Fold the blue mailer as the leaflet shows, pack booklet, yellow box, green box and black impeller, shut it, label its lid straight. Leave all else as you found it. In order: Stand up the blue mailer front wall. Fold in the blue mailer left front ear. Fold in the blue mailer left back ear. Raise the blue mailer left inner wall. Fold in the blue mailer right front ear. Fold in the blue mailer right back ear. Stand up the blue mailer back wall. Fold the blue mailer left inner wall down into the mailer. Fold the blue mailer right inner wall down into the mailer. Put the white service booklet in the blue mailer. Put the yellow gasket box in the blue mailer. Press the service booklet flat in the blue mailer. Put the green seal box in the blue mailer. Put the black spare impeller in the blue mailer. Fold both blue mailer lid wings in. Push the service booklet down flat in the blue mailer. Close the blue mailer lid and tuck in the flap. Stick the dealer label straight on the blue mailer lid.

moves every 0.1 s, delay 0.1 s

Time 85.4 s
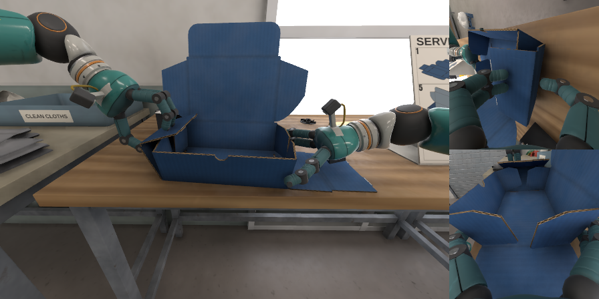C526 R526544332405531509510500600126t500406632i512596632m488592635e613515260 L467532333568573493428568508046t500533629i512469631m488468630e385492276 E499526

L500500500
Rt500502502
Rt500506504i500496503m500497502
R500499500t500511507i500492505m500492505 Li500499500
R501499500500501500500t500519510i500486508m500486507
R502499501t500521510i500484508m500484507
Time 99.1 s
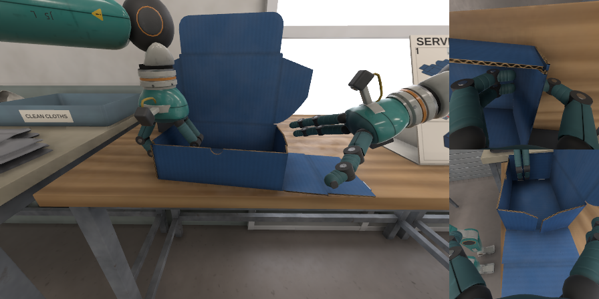C526 R534532320416553513515500599126t500398626i512603628m488603628e629494254 L471545333501600505401500511022t500520628i512481630m488480630e406482293 E499526

R499467488499499496500e509469501 Li500508497m500508496
R499476493 Lt500491496m500509496
R499488497
R500497500500500500500 Lt500490496i500509496m500510496
R500500500
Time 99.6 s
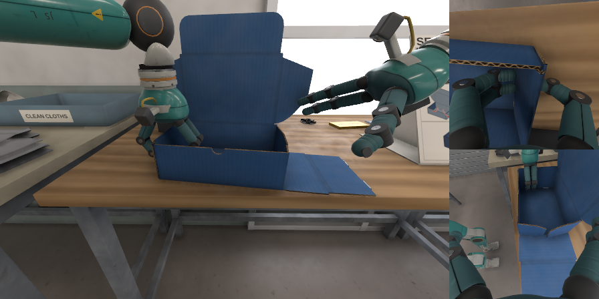C526 R534521316418556512514500599126t500398626i512603628m488603628e632484254 L471545333501600505401500511019t500518628i512482630m488481630e406482293 E499526

Lt500490495i500510495m500510495
Lt500489495i500510496m500511495
hold
Lt500489494i500511495m500511494
Lt500488494i500511495m500512494
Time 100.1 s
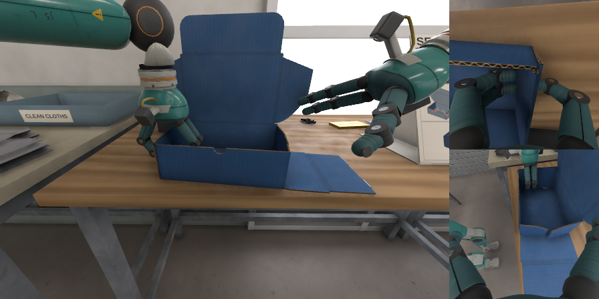C526 R534521316418556512514500599126t500398626i512603628m488603628e632484254 L471545333501600505401500511015t500516628i512483630m488483630e406482293 E499526

Rt500503503i500497503m500497503
Rt500510509i500489509m500489509
Rt500519515i500479514m500479514 Li500512494m500512494
Rt500523516i500475515m500475515
Rt500518512i500480511m500481511
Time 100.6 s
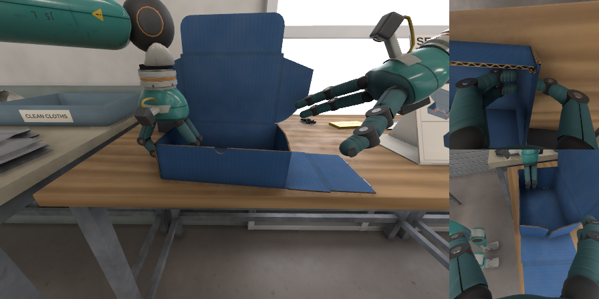C526 R534521316418556512514500599126t500414639i512585641m488585641e632484254 L471545333501600505401500511013t500515628i512484630m488484630e406482293 E499526

Ri500489506
hold
Rt500502501
Rt500503500i500497500m500497500
R500498501503498500500t500504501i500497501m500497501
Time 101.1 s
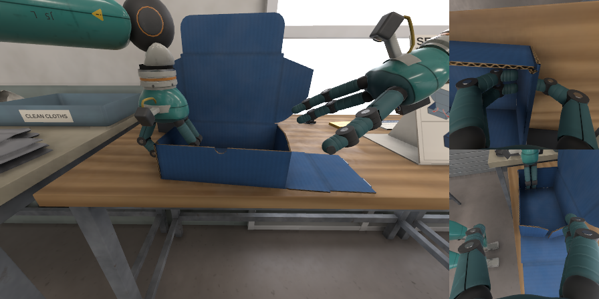C526 R534521316418556512514500599126t500425646i512574647m488574647e632484254 L471545333501600505401500511013t500515627i512485630m488485630e406482293 E499526

R500494502508495500500t500501500i500499500m500499500
R500489503515490500500t500502501i500498501m500499501
R500485504523485500500t500510503i500492502m500493502
R500482505528483501500t500504499i500496499m500497499
R500481505530482501500i500498499m500496499
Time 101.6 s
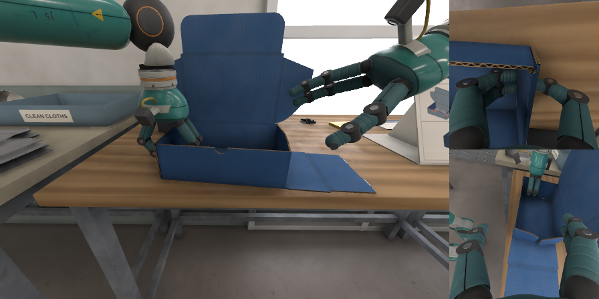C526 R534515318415552512494467594117t500433648i512567648m488568648e631488253 L471545333501600505401500511013t500515627i512485630m488485630e406482293 E499526

R497483506530483501500t500499498i500499498m500500498 Lt500489495i500512493m500512493
R492485508531483502500t500502499i500497499m500497499
R484490511531484503500t500504500i500496500m500496500e487522511
R477494514531486505500t500504500i500495500m500496500
R473497516532487505500t500503500i500495500m500496500
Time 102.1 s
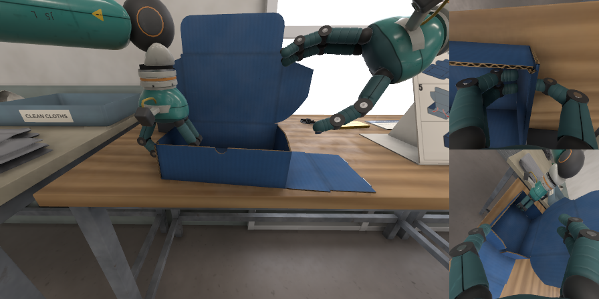C526 R527508323409540513473421555111t500436646i512563647m488564647e625499258 L471545333501600505401500511012t500514628i512485630m488485630e406482293 E499526

R472498516532488505500t500505500i500495500m500496500
R471498517529491505500t500502500i500495500m500496500
R470499517526494506500t500504500i500495500m500496500
R468500517518498505500i500495500m500496500
R465502518510502504500t500505500i500495500m500496500
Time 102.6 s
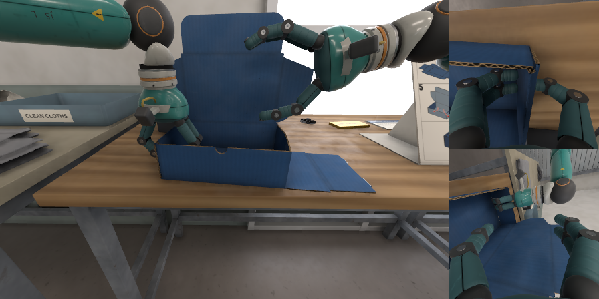C526 R511506332404524515477403507099t500441646i512555647m488558647e610514266 L471545333501600505401500511012t500514628i512485630m488485630e406482293 E499526

R464501519505505504500t500508500i500495500m500496500e477507516
R465502519502506504500t500505500i500495500m500495500
R465503518501506504500t500507500i500495500m500495500
R465504517501506503500t500501500m500495500
R464504516500505503500t500501500i500498500m500495500
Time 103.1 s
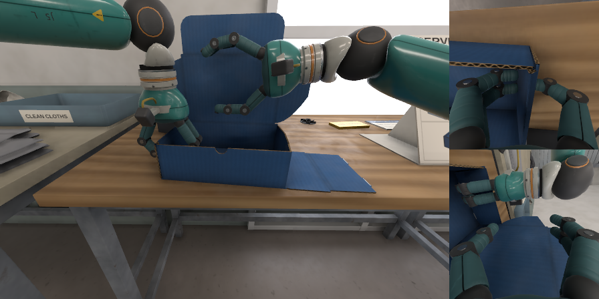C526 R491508342405516526484401504084t500449646i512549646m488551647e596518274 L471545333501600505401500511012t500514628i512485630m488485630e406482293 E499526

R464506514500504502500t500501500
R466508512t500499500i500498500m500499500 Lt500490496i500512493
R468509511t500505500i500495500m500496500
R473510508t500501500i500499500m500499500
R480511506t500502500i500501500 Lt500489495i500513493m500513493
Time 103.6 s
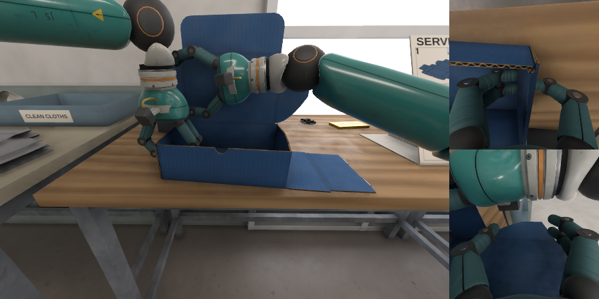C526 R474512349405514529486401504078t500451646i512545646m488547647e581520281 L471545333501600505401500511011t500514628i512486630m488486630e406482293 E499526

R488511504m500501500
R494510502i500502500
R498507500
R500505500
hold
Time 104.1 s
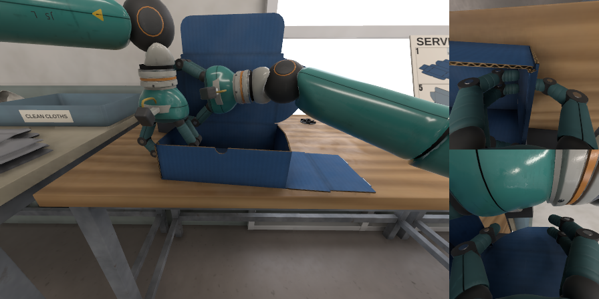C526 R470516350405514529486401504079t500452646i512548647m488547647e577521281 L471545333501600505401500511010t500514628i512487630m488487630e406482293 E499526

hold
hold
R500502500t500498499
R500504500
R500507500t500497499
R500509500t500495500
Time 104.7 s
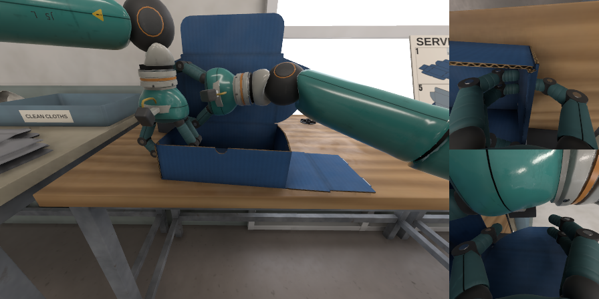C526 R470517350405514529487401504075t500456645i512548647m488547647e577522280 L471545333501600505401500511010t500514628i512487630m488487630e406482293 E499526

R500510500t500492500
R500511500t500490500
R501511500t500487500
R502512500t500484500
R501512501t500481500
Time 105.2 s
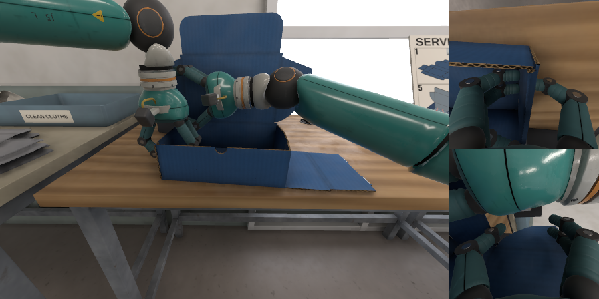C526 R471519350405514529487401504069t500461645i512548647m488547647e576523279 L471545333500600505401500511008t500514628i512488630m488488630e406483293 E499526

Rt500478499
Rt500476499
Rt500474498
Rt500472498
R500513501t500470497 Lt500492497i500508495m500508495
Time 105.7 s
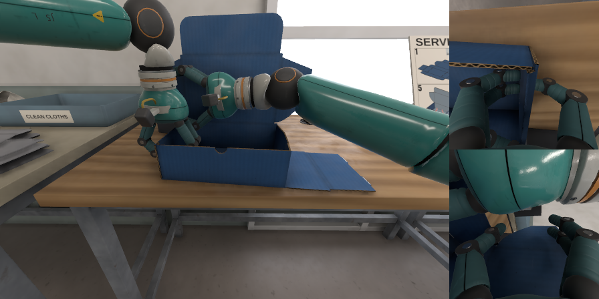C526 R471518350405514529487401504070t500460646i512548647m488547647e576523280 L471545333500600505401500511007t500513628i512488630m488488629e406483293 E499526

R500514501t500469496 Lt500494499i500506496m500506496
R500515501t500468495 Lt500496499i500505496m500505496
Rt500467495 Lt500497500i500504497m500504497
Rt500466494 Lt500498500i500503498m500503498
Rt500465494 Li500502499m500502499
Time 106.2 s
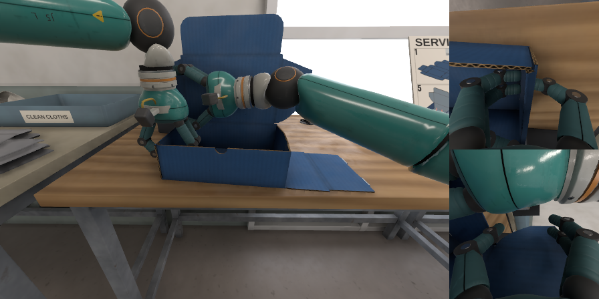C526 R471518350405513529487401504073t500457645i512548647m488547647e576523280 L471545333500600505401500511007t500514629i512489629m488489629e406483293 E499526

Rt500464493 Li500501499m500501499
Rt500464493 Lt500496499i500502500m500502500
hold
R500517500t500465492
R500517500
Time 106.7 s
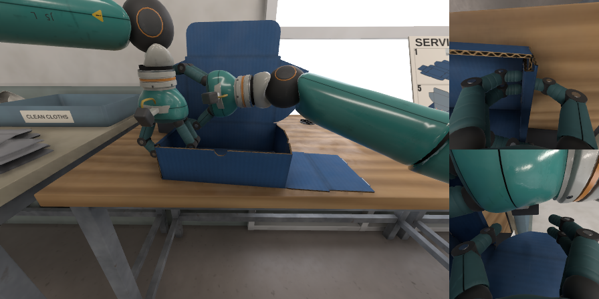C526 R471517350405513529487401504078t500453646i512548647m488547647e576522280 L471545333500600505401500511005t500514629i512491629m488490629e406483293 E499526

R500517500
Rt500466492
R500516500 Li500501499m500501499
hold
L501501501t500493497i500503498m500503498
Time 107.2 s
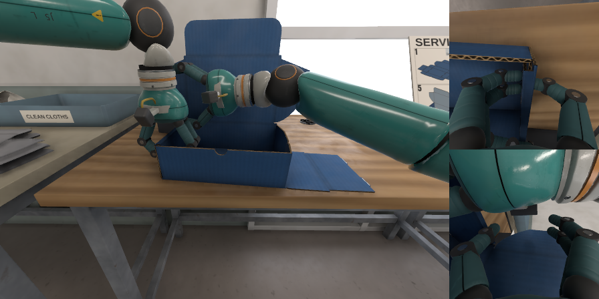C526 R471517350405513529487401504080t500450645i512548647m488547647e577522280 L471545333500600505401500511006t500513629i512490629m488490629e406483293 E499526

L501504501t500489494i500507496m500507496
L502506501t500487492i500509495m500509495
Rt500469492 L502507500
L502508500t500487493m500509496
Rt500470492
Rt500471493 L502509500
hold
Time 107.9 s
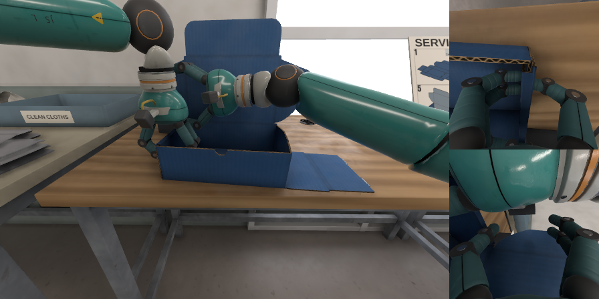C526 R471517350405513529487401503081t500449645i512548647m488547647e577522280 L471545334500600506401500511004t500512628i512491628m488490628e406483293 E499526

Rt500472493
hold
Rt500473494
R500504502499500500500t500473494
R500508501t500473494
R501512500499499499500t500477494
